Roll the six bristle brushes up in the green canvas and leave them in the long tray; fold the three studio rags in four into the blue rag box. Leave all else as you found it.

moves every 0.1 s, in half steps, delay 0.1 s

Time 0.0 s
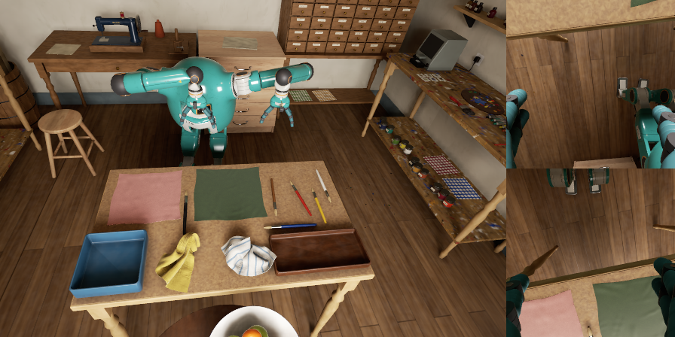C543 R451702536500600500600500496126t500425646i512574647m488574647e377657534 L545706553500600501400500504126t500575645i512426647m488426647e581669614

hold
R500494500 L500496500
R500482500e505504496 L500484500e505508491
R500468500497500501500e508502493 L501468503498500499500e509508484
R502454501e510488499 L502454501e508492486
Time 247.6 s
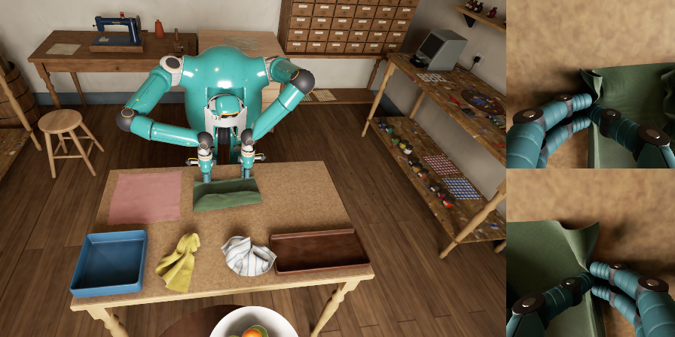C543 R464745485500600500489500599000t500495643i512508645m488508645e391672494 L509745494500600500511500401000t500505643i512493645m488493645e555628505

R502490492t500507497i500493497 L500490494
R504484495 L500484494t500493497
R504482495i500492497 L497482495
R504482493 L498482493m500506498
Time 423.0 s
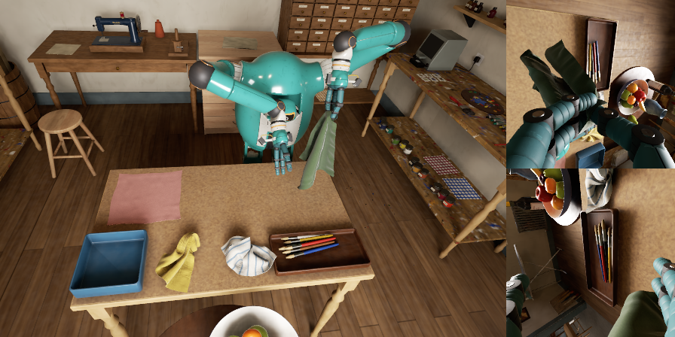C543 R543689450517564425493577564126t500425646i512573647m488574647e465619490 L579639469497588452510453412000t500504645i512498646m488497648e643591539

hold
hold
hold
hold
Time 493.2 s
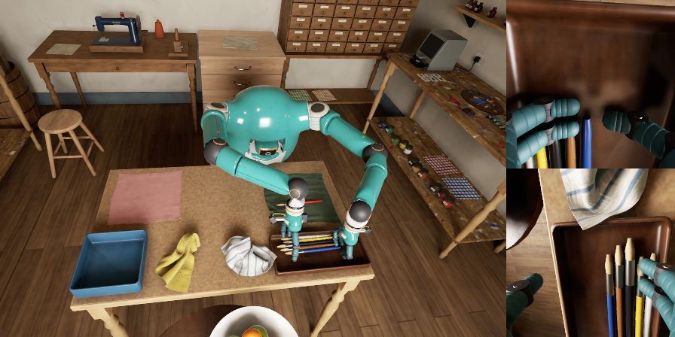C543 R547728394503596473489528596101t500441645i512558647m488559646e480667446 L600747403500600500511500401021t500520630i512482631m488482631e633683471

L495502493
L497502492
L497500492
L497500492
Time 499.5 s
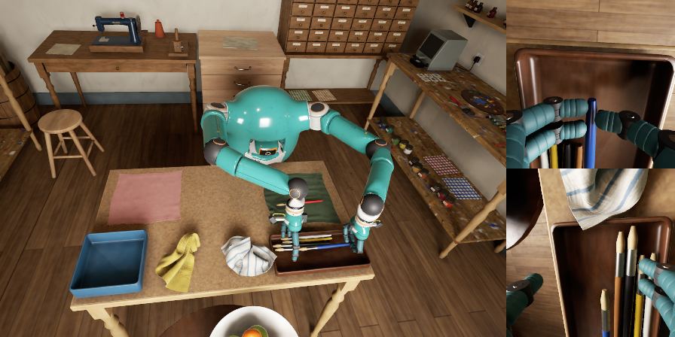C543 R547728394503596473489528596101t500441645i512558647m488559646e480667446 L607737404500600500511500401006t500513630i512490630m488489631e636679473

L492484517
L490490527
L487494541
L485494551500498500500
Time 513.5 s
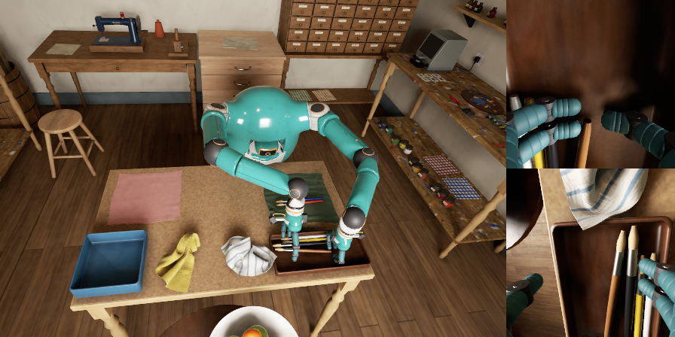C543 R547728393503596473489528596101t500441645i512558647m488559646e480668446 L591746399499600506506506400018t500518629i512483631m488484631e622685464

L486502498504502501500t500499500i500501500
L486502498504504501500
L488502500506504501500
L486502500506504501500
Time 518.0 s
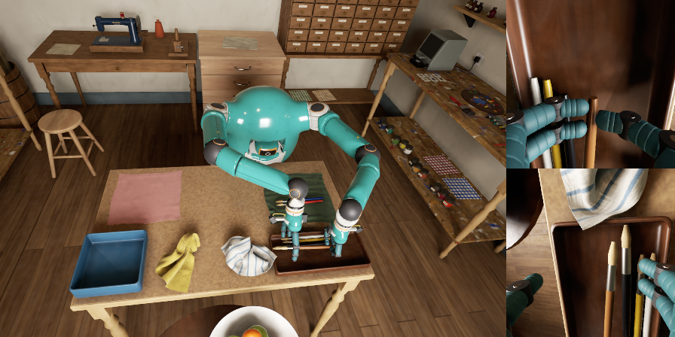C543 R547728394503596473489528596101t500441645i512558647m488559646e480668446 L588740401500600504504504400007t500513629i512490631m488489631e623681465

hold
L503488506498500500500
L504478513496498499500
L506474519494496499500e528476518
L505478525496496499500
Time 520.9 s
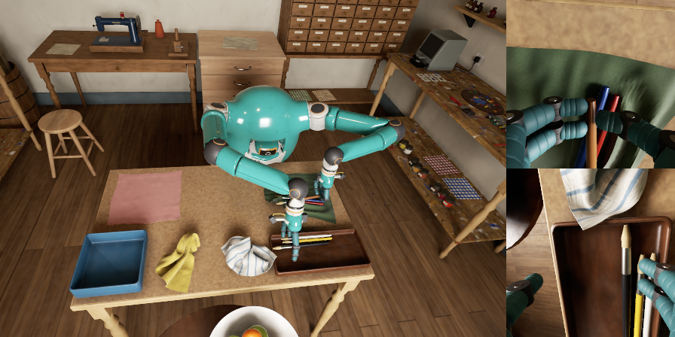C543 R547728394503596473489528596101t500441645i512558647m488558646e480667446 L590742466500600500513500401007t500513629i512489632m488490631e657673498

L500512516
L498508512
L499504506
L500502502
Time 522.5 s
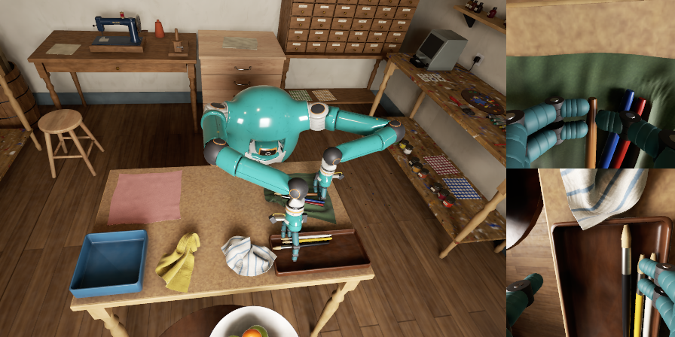C543 R547728394503596473489528596101t500441645i512558647m488558646e480667446 L590744471500600504502504400006t500513630i512490631m488490630e658674499

L499506504502508500500
L500506502500506500500
L500506500500504500500
L500508500
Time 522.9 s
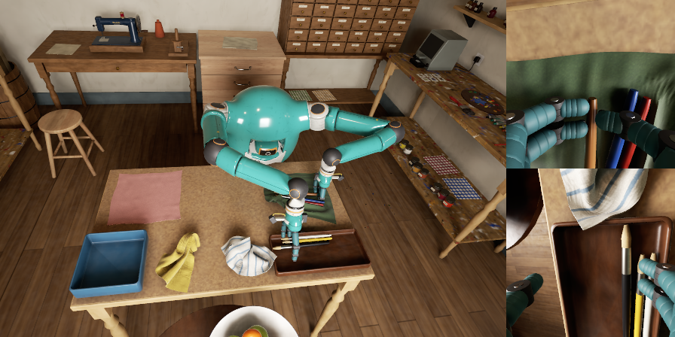C543 R547728394503596473489528596101t500441645i512558647m488558646e480667446 L590746472500600505496505400006t500513630i512490631m488490630e658675498

L500508500
L500508500t500497498i500502499m500503498
Lt500499500i500501500m500501500
Lt500501500i500499500m500499500
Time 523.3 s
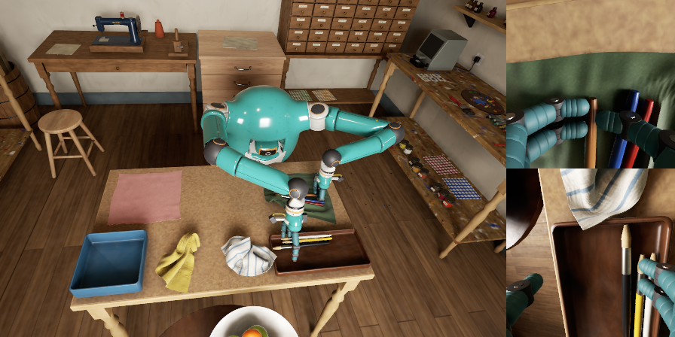C543 R547728394503596473489528596101t500441645i512558647m488558646e480667446 L590747472500600505495505400006t500513630i512490631m488490630e658676498

Lt500503500i500498500m500498500
Lt500504500i500496500m500496500
Lt500506501i500495500m500495500
Lt500506501i500494500m500495500
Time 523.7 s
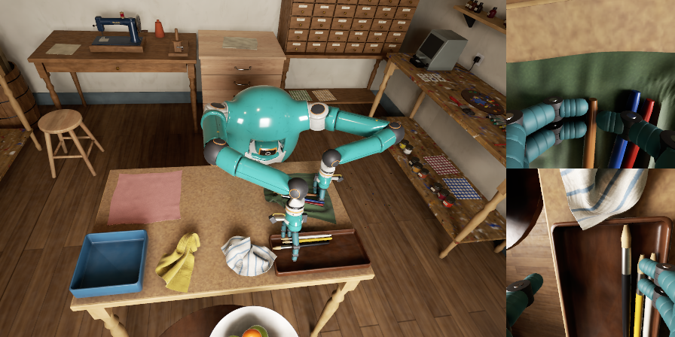C543 R547728394503596473489528596101t500441645i512558647m488558646e480667446 L590747472500600505495505400010t500515629i512488631m488488631e658676498

Lt500506501
hold
hold
hold
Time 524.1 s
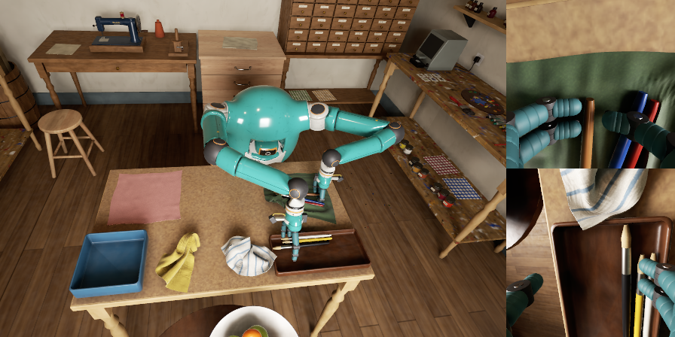C543 R547728394503596473489528596101t500441645i512558647m488558646e480667446 L590747472500600505495505400019t500520629i512483631m488484631e658676498

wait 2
Lt500501501
hold
Lt500500501
hold
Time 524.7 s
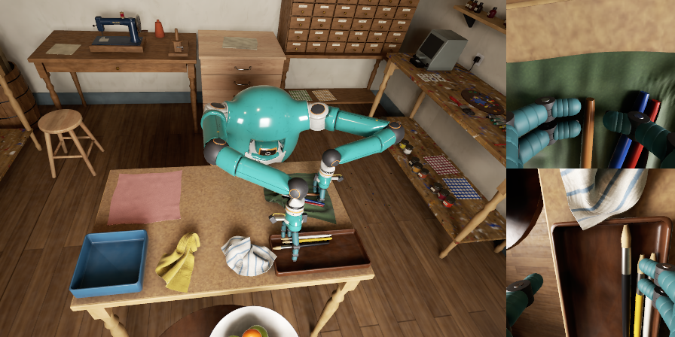C543 R547728394503596473489528596101t500441645i512558647m488558646e480667446 L590747472500600504495504400020t500520629i512483631m488483631e658676498

R500500500 L500502500
R497498510502500500500 L500496500
R491496519504500501500 L500488498500498500500t500500501
R488492529506500501500 L500480498500496500500e499482506
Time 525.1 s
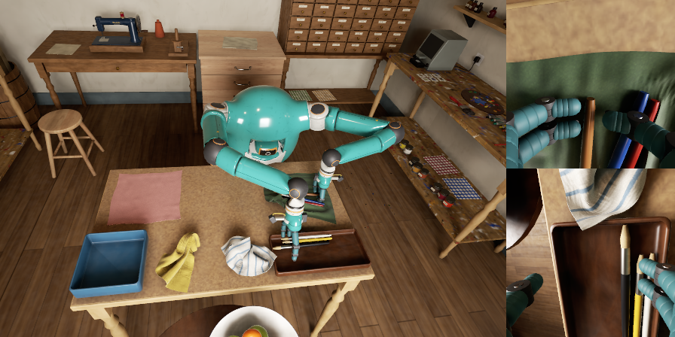C543 R547728394503596473490527596101t500441645i512558647m488558646e479667446 L590747472500600505495505400020t500520630i512483631m488483631e658676498

R486492532506500501500 L500476498t500498500
R485492536508500501500 L500476498498496500500
R487494539508500501500 L501476494498496500500t500499499
R488494543508500501500 L504478488498496500500
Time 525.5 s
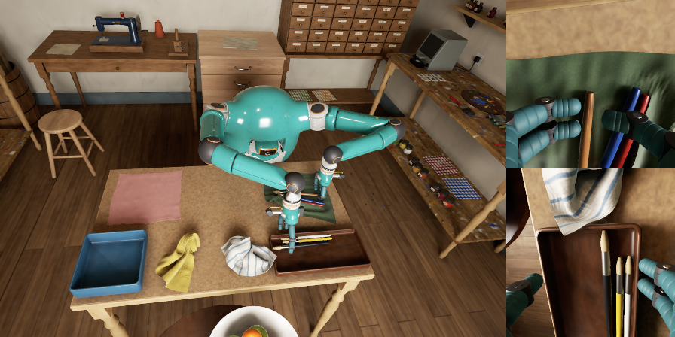C543 R544726401503597478489523597101t500441645i512558647m488558646e475665446 L590742471500600504498504400019t500519630i512483631m488483631e658673499

R486496547508500501500 L506480483498494500500
R485496553510500501500 L510480473498494500500
R487496555510500501500 L513478461498492500500
R486498559510500501500 L516480452498492500500
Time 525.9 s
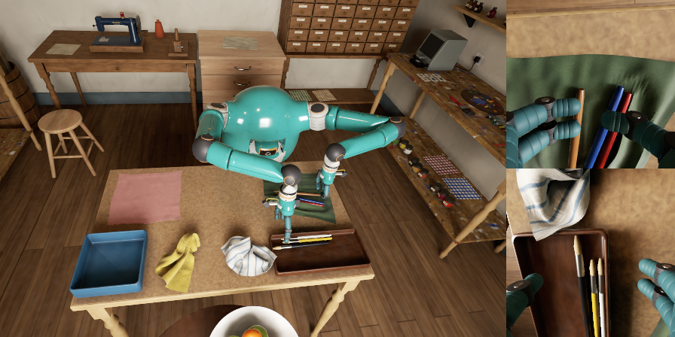C543 R542725412502599483489517598101t500441645i512558647m488558646e470664447 L591737467500600502502502400018t500518629i512483631m488483631e658671500

R486498559510500503500 L517482446498492500500
R486498559510500503500 L517482444498492500500
R489498557510500501500 L516484442498492500500
R491500551508500501500 L514490441
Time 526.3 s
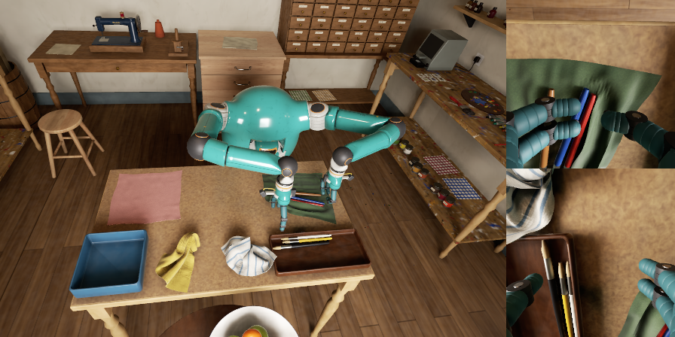C543 R539724424501599490489510599101t500441645i512558647m488558646e465662447 L594733456500600501508501400018t500518629i512483631m488483631e657671498

R492500545508500501500 L512494441498498500500
R493502541506500501500 L510498441498498500500e481498473
R495506538506500501500 L506500438
R495508536506500501500 L503500434
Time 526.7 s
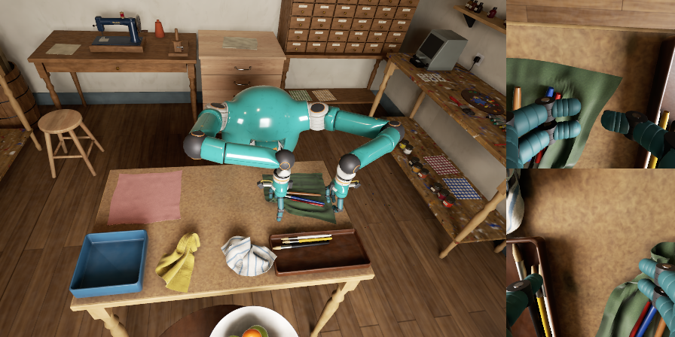C543 R538724435500600495489505599101t500441645i512558647m488558646e463662448 L597732443500600501511501401018t500518629i512483631m488483631e653671492

R496510534506500501500 L503500432
R496512530 L503500434
R496512528504500501500 L500500437
R497510522 L498500449
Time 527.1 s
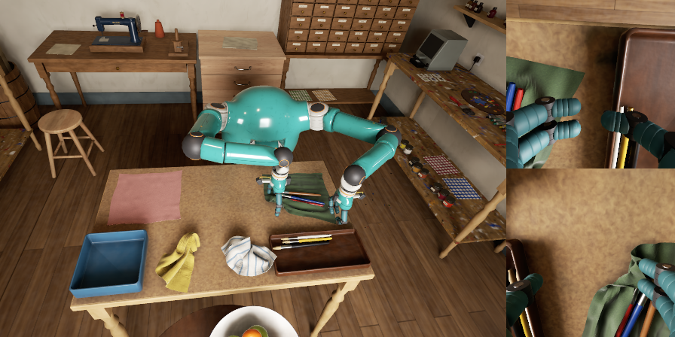C543 R537727443500600498489502599101t500441645i512558647m488558646e462662448 L597732427500600500511501401018t500518629i512483631m488483631e646674482

R498506516 L499500462
R499504510 L501500478
R499502504502500500500
hold
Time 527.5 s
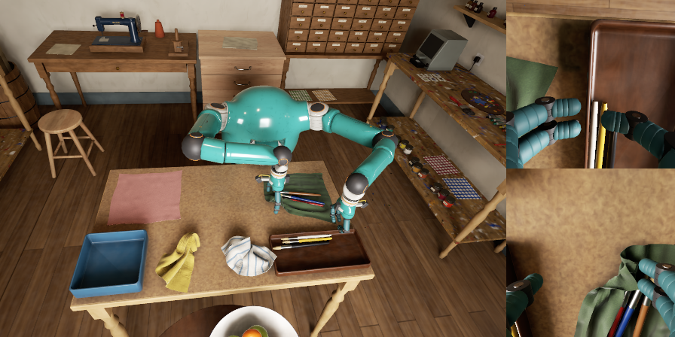C543 R536728446500600499489501599101t500441645i512558647m488558646e461663447 L597732420500600500511500401018t500518629i512483631m488483631e643674479

hold
R501502504t500502500i500499500m500498500
R505504511502500500500t500507501i500495501m500494501
R508504515504500501500t500505500i500495500m500494500e512498500
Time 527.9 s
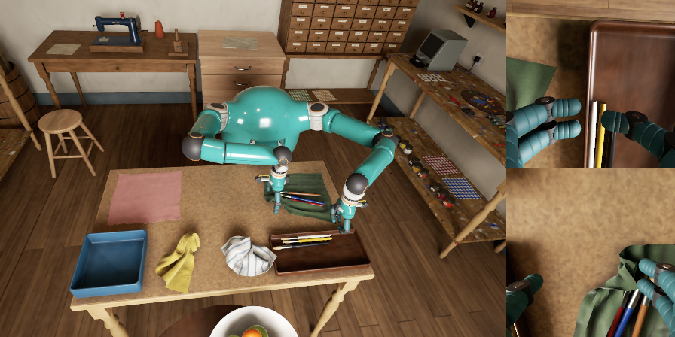C543 R537728447500600501489499599099t500441645i512558647m488557646e462663447 L597732420500600500511500401018t500518629i512483631m488483631e643674479

R510506517504500501500t500507500i500492500m500494500e510498499
R510506519504500501500t500507500i500497500m500495500e510498499
R511508524506500501500t500507500i500493500m500494500
R511508524506500501500t500507500i500496500m500494500
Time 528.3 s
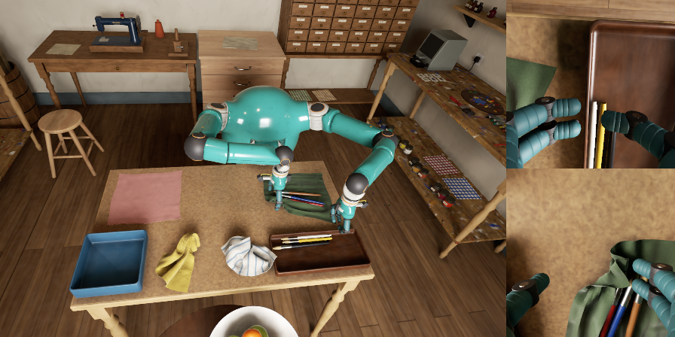C543 R539729450500600503489497599086t500449646i512551647m488551646e464663447 L597731420500600500511500401018t500518629i512483631m488483631e643674480

R511510522504500501500t500506500i500492500m500491500
R510508519504500501500t500506500i500496500m500495500
R510508519506500501500t500506500i500492500m500495500
R510510515506500501500t500506500i500495500m500495500
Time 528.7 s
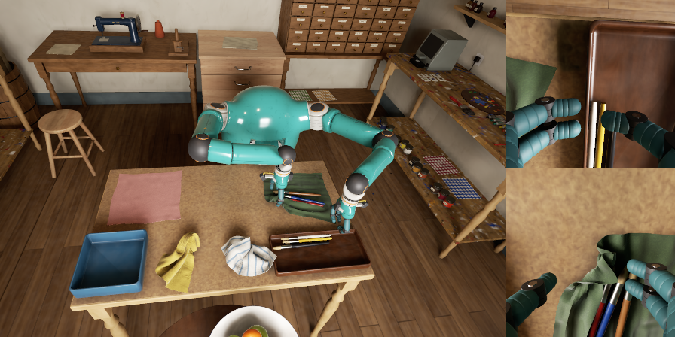C543 R541731455499600507489493599071t500456646i512545647m488543646e467664447 L597732420500600500511500401018t500518629i512483631m488483631e643674480

R508510513506500501500t500504500i500495500m500495500
R507512511506500501500t500505500i500495500m500495500
R505512507506500501500t500504500i500495500m500495500
R505514505506500501500i500495500m500495500
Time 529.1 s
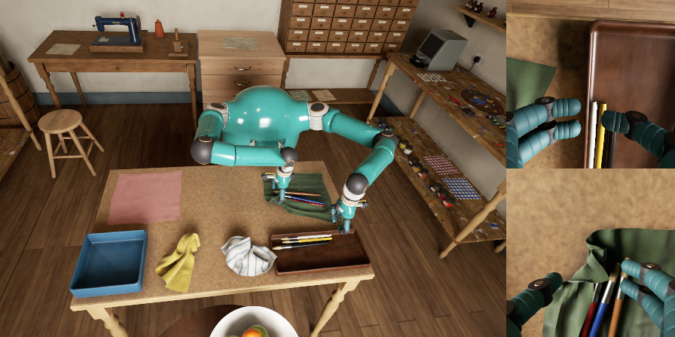C543 R543733459499599511489489599060t500462646i512539647m488539646e469666446 L597732420500600500511500401018t500518629i512483631m488483631e643674480

R505516507506500501500t500503499i500498499m500498500
R505518507506500501500t500509498i500494499m500494499
R505518505506500501500t500502500i500498500m500499500
R503516504506500499500t500505500i500495500m500496500
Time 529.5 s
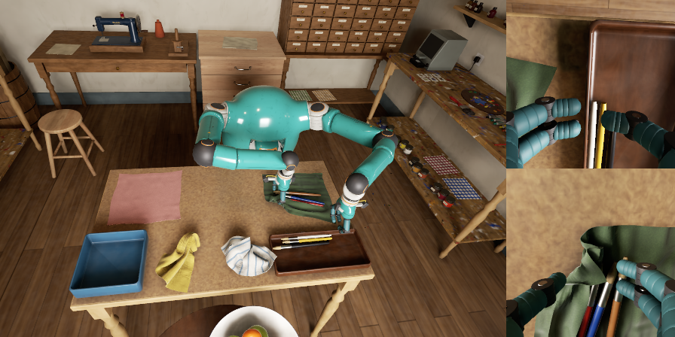C543 R544737460498599516489483598048t500469645i512534646m488533646e471670445 L597732420500600500511500401018t500518629i512483631m488483631e643674480

R503516504506500499500t500498501i500498501m500499501
R503516504504500501500t500502500i500498500m500498500
R503514504504500501500t500499500m500500501
R504510502504500501500i500499500m500499500
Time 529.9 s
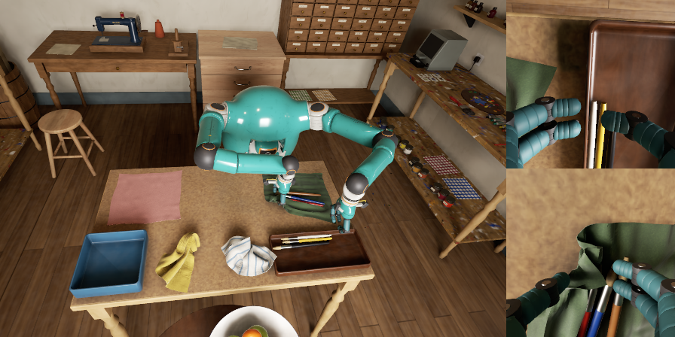C543 R545741461498598520489480597045t500470645i512531647m488531647e472672445 L597732420500600500511500401018t500518629i512483631m488483631e643674480

R502508502m500499500
hold
R500502500
hold
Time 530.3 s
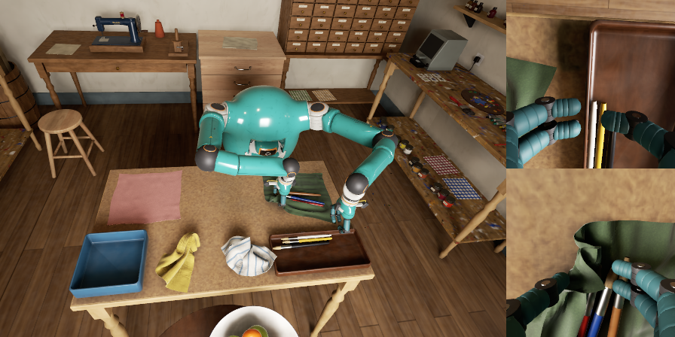C543 R545742462498598522489478597045t500469645i512530647m488531647e472673445 L597732420500600500511500401018t500518629i512483631m488483631e643674480

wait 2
R500500500502500500500t500503500i500497500m500497500
R500500502i500497499
R500500502502500500500i500497500m500497500
R500498502502500500500
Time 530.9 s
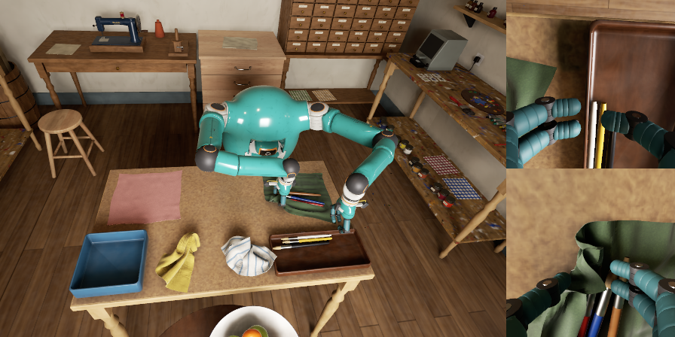C543 R545742462498597523489477597040t500471645i512528646m488528647e472674445 L597732420500600500511500401018t500518629i512483631m488483631e643674480

R500498502504500501500t500507499i500494499m500495499
Rt500504500i500495500m500495500
R500500500502500500500t500504500i500495500m500495500
R500500502502500500500t500504501i500496501m500496501
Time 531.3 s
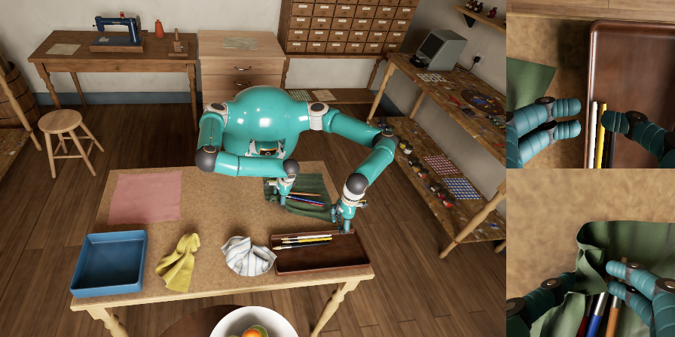C543 R545742462497597525490475596031t500476645i512523646m488524646e472674444 L597732420500600500511500401018t500518629i512483631m488483631e643674480

Ri500496500m500495500
R500498502504498501500t500504500i500495500m500495500
Rt500505500i500495500m500494500
R500500500504500501500t500506500i500495500m500495500
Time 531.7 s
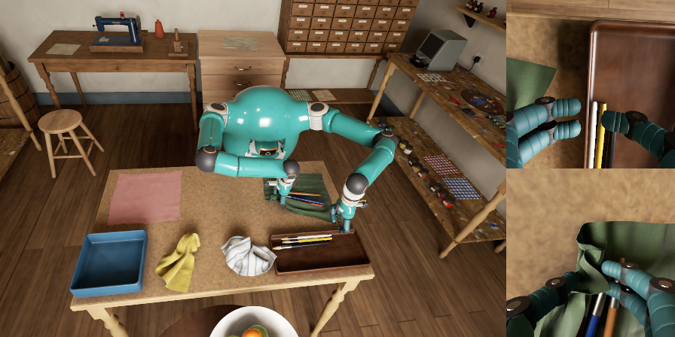C543 R545742463497596527489473596023t500480646i512519647m488519647e472674444 L597732420500600500511500401018t500518629i512483631m488483631e643674480

R500500500i500495500m500495500
R500498502504500501500t500505500i500495500m500494500
Rt500505500i500495500m500495500
R500500502504500501500t500505500i500495500m500495500
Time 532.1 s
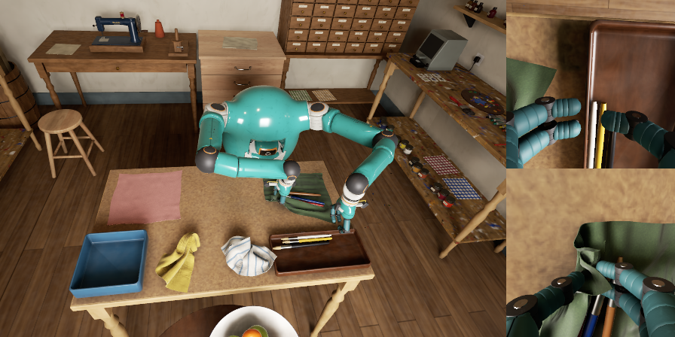C543 R545742463497596529489471595009t500486646i512513647m488512647e472675444 L597732420500600500511500401018t500518629i512483631m488483631e643674480

Rt500505500i500495500m500494500
Rt500505500i500495500m500494500
Rt500505500i500495500m500494500
Rt500506500i500495500m500494500
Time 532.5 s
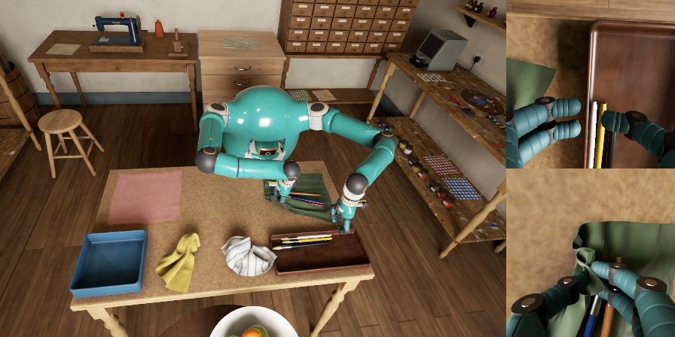C543 R545742463497595530489469595000t500492646i512507647m488506647e472675444 L597732420500600500511500401018t500518629i512483631m488483631e643674480

Rt500506500i500494500m500494500
Rt500506499i500494499
Rt500507497i500494498m500493497
Rt500514493i500489495m500488494
Rt500520489i500484492m500483491
Rm500484492
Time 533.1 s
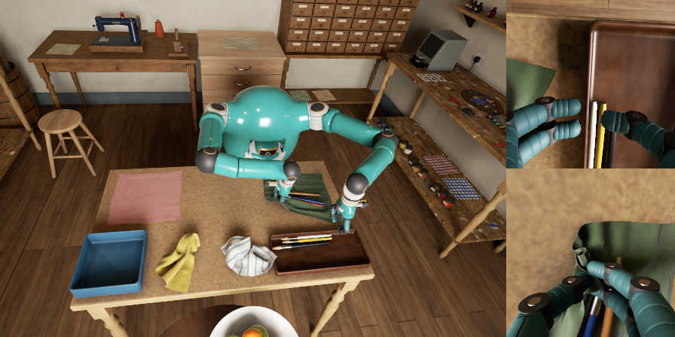C543 R545742463497595530489469595000t500495646i512504647m488503647e472675444 L597732420500600500511500401018t500518629i512483631m488483631e643674480

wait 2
R499496494492500499500
R498492486486500498500
R498490482482500498500
R499490478480500497500
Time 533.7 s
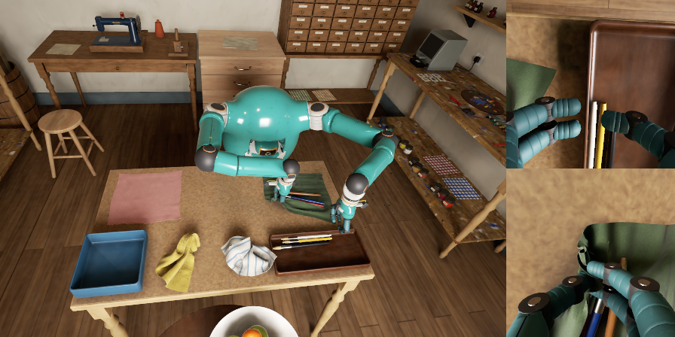C543 R545741461497597524489476596000t500495646i512504647m488503647e472674444 L597732420500600500511500401018t500518629i512483631m488483631e643674480

R497492477480500497500
R497494477482500498500
R497496477488500498500
R495500477492500499500
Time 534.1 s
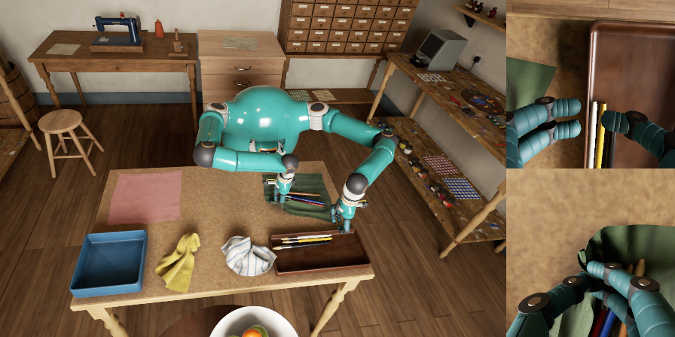C543 R544739455499600510489490599000t500495646i512505647m488503647e470669445 L597732420500600500511500401018t500518629i512483631m488483631e643674480

R495502475492500499500
R495502475494500499500
R495502475494500499500
R495504475494500499500
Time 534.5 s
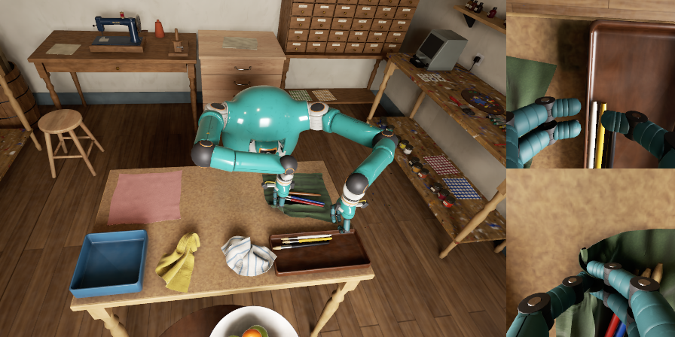C543 R543739450499600506489494599000t500495646i512505647m488503647e469669445 L597732420500600500511500401018t500518629i512483631m488483631e643674480

R495504475496500499500
R497504475496500499500
R497504477496500499500
R496502481496500499500
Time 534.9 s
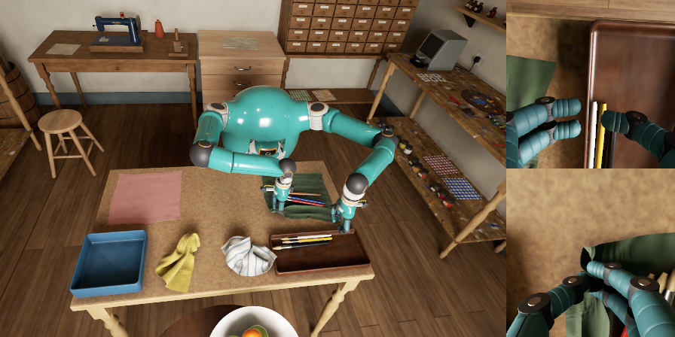C543 R542740445500600502489498599000t500495646i512505647m488503647e468669445 L597732420500600500511500401018t500518629i512483631m488483631e643674480

R496502485
R498502488498500500500
hold
hold
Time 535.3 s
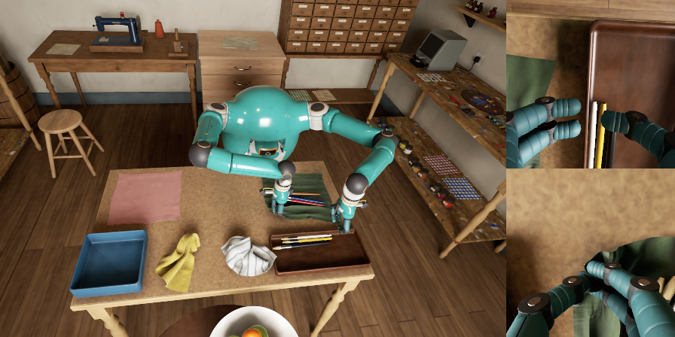C543 R541741442500600500489500599000t500495646i512505647m488503647e467670445 L597732420500600500511500401018t500518629i512483631m488483631e643674480

hold
R501502494
R500504488
R498506484
R496506481
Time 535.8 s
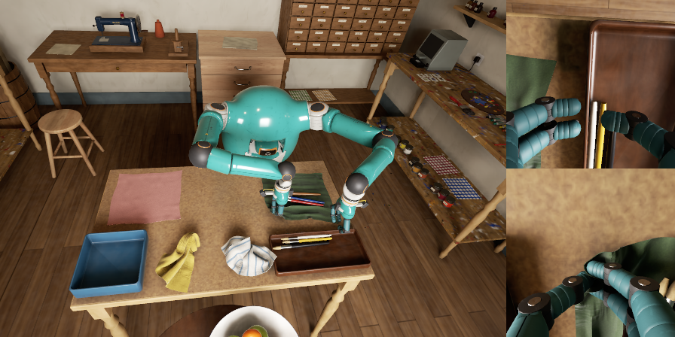C543 R541741440500600500488500599000t500495646i512505647m488503647e467670445 L597732420500600500511500401018t500518629i512483631m488483631e643674480

R496506481
R498506482e500500500
R498508484e502498500
R500506486
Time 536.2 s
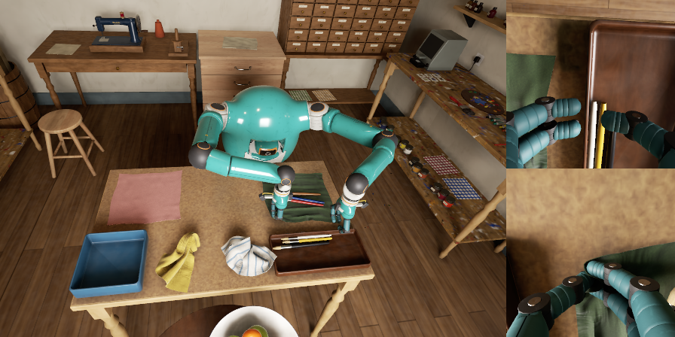C543 R541742436500600500489500599000t500495646i512505647m488503647e467671445 L597732420500600500511500401018t500518629i512483631m488483631e643674480

R500506488
R499504490i500485493
R499502492t500512493i500490495m500490495
R499502492498500500500t500505497i500496497m500497497
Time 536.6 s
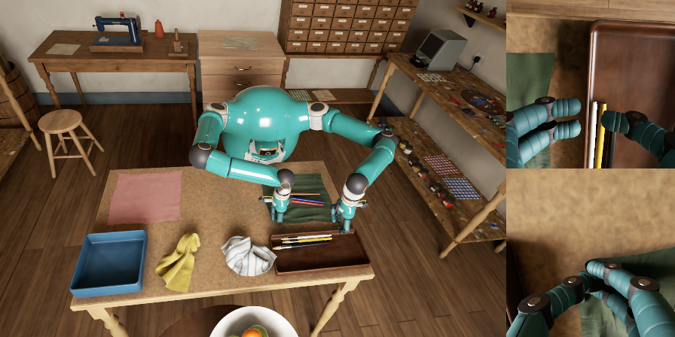C543 R540744434500600500488500599000t500495646i512505647m488503647e467672445 L597732420500600500511500401018t500518629i512483631m488483631e643674480

R499502492t500490499i500509499m500510499
R499500492496502499500t500497499i500502499m500504499
R499500492t500488500i500510500m500512500
R499500492496500499500t500495500i500504500m500505500
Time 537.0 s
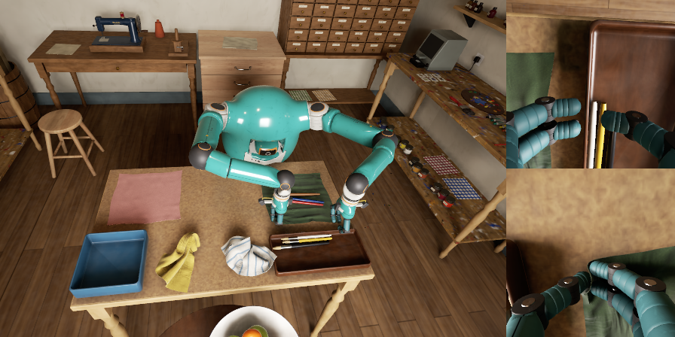C543 R540744432500600499489501599001t500490645i512509646m488508646e467672445 L597732420500600500511500401018t500518629i512483631m488483631e643674480

R499500490494500499500t500491500i500509500m500509500
R499500490494500499500t500497500i500504500m500504500
R500500488494500499500t500496500i500505500m500505500
R500500486494500499500t500497500i500503500
